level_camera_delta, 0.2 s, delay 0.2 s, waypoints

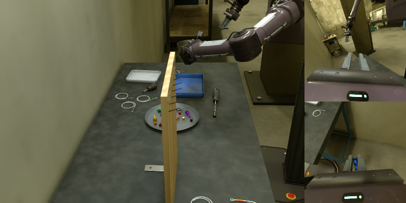R 415 595 2040, -60 79 -13, -21 0 98, 15. L 241 529 1526, 53 7 85, 77 36 -52, 22. Base. Camera 737, -3 48 88, 100 5 0

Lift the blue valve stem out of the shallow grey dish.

R466492448483517500486 L493493505497484516500 B500500500
